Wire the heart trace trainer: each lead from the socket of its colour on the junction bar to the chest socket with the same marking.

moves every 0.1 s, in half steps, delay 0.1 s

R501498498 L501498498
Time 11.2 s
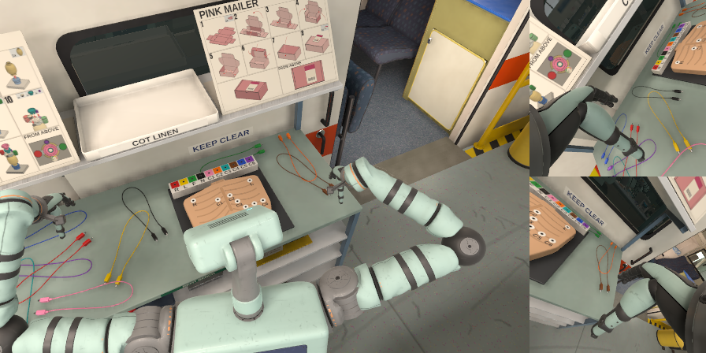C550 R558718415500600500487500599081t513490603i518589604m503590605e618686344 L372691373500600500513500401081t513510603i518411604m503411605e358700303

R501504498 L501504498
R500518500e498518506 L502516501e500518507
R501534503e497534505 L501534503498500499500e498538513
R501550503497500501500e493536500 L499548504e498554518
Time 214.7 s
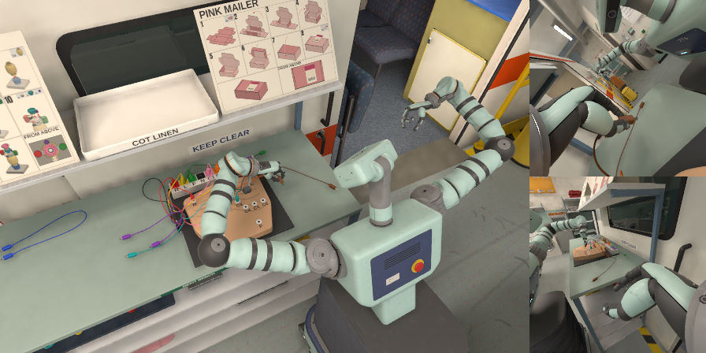C550 R641727494471564429408500538016t513519604i513559605m505537562e704718452 L512738442536591519412540473000t513469604i513450605m506462552e467715358

L411506460539516531500
L416512460538516533500
L426524462537514535500
L446544469529512529500e504530462
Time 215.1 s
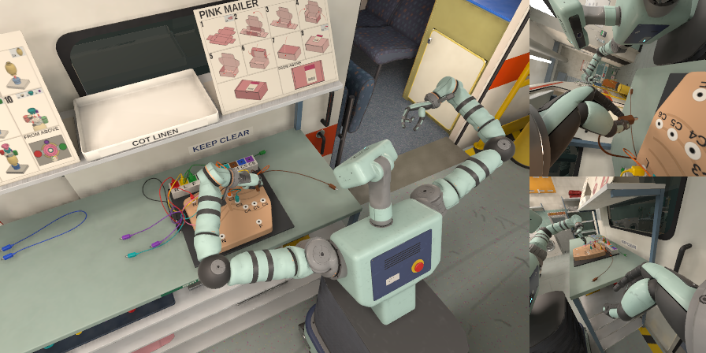C550 R641727494471564429408500538016t513519604i513559605m505537562e704718452 L492740434519588543403524494000t513469604i513450605m506462552e468721346

L467558478519508522500
L483548489511504512500
L494528494
L499510497t503477489i505523489
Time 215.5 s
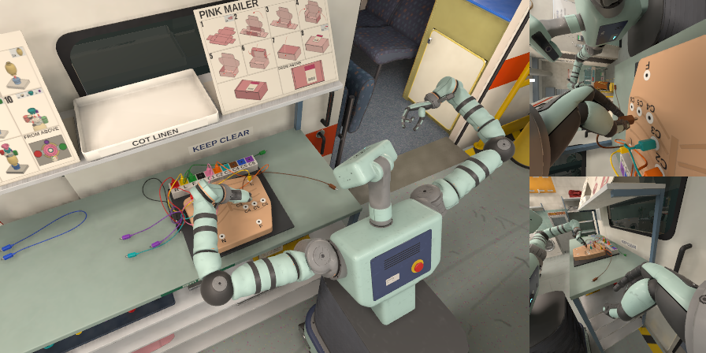C550 R641727494471564429408500538016t513519604i513559605m505537562e704718452 L483750430508582557400508503000t513469604i513450605m506462552e469727338

L501502498t502484494i503516494
Lt501488496i502512496
hold
Li502513495
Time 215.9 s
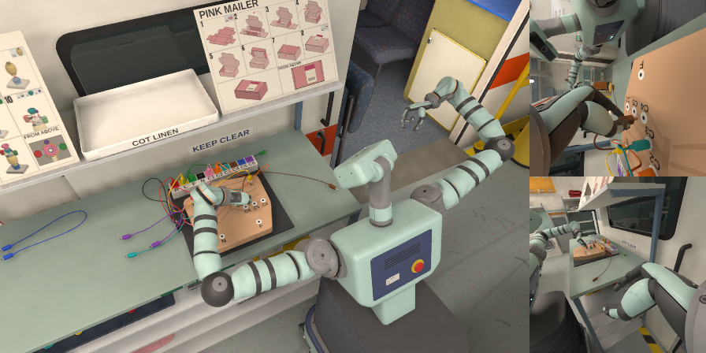C550 R641727494471564429408500538016t513519604i513559605m505537562e704718452 L483752430508582557400508503001t513469604i513449605m506462552e469727338

hold
L502498497501500503500
L504502498503500507500
L504508498505500511500
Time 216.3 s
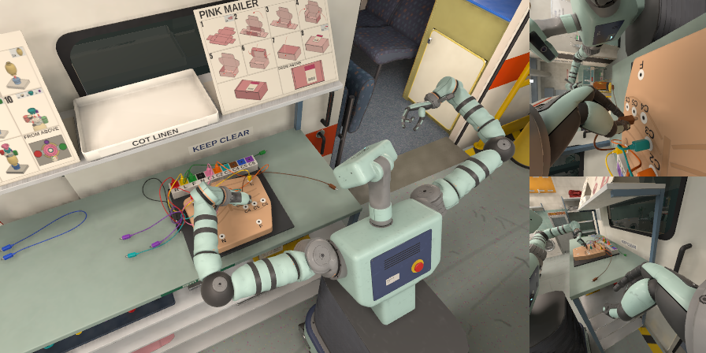C550 R641727494471564429408500538016t513519604i513559605m505537562e704718452 L483752430507582557400507503002t513470605i513450605m506462552e469727338

L502510497504500508500
L502508497
L501506498
L501506498
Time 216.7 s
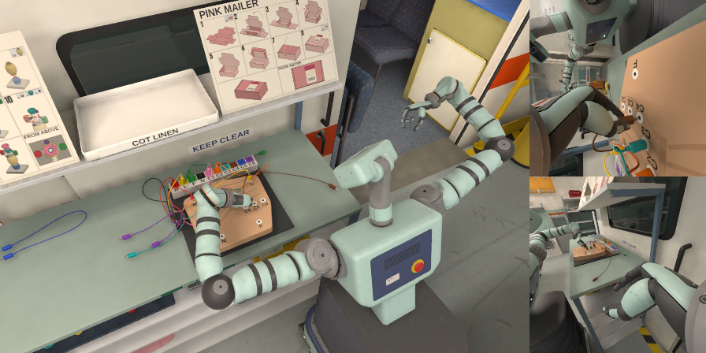C550 R641727494471564429408500538016t513519604i513559605m505537562e704718452 L483755430503581559400502503002t513470605i513450605m506462552e470728336

L501506498
L499506497
L499504497t502486495i502514495
Lt503483494i503516494
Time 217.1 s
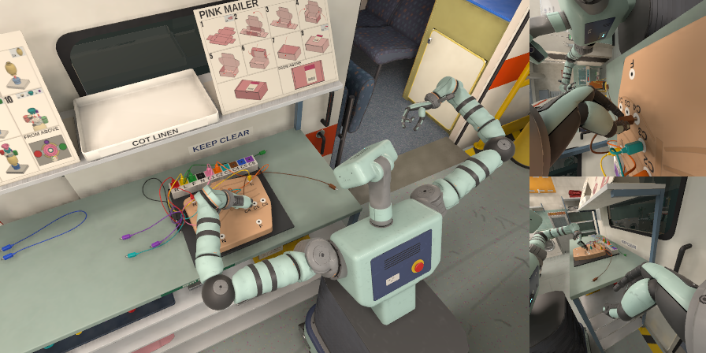C550 R641727493471564429408500538016t513519604i513559605m505537562e704718452 L483756430503581559400502503002t513470605i513450605m506462552e470728336

Lt504480492i504519492
Lt504478490i504521490
L500500500t505472486i506527486
Lt506464478i508535477
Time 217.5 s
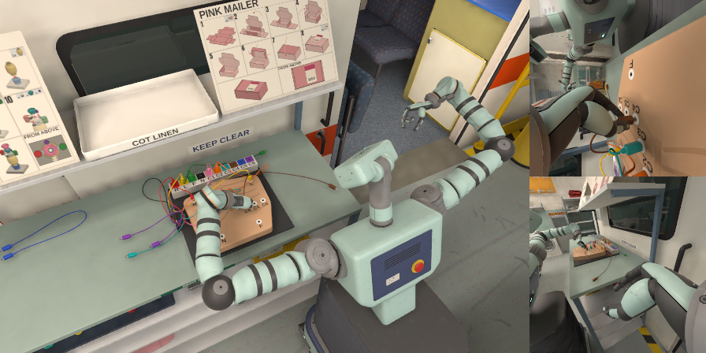C550 R641727494471564429408500538016t513519604i513559605m505537562e704718452 L483757429503581559400502503001t513469604i513450605m506462552e470728336

L500502500t507463477i509536476
hold
hold
L498504499
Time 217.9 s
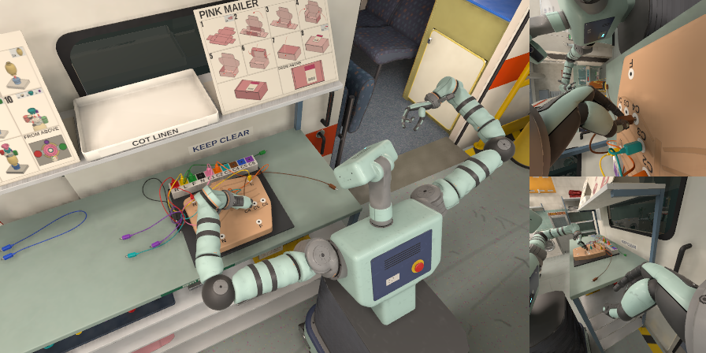C550 R641727494471564429408500538016t513519604i513559605m505537562e704718452 L483757430503581559400502503000t513468604i513450605m506462552e470728336

L497506501
L497508501
L497510501
L496512499
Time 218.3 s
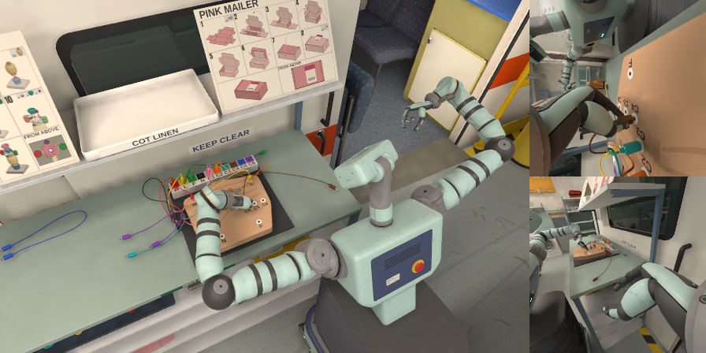C550 R641727493471564429408500538016t513519604i513559605m505537562e704718452 L483757430503581559400502503000t513468604i513450605m506462552e470728336

L496512499
hold
hold
hold
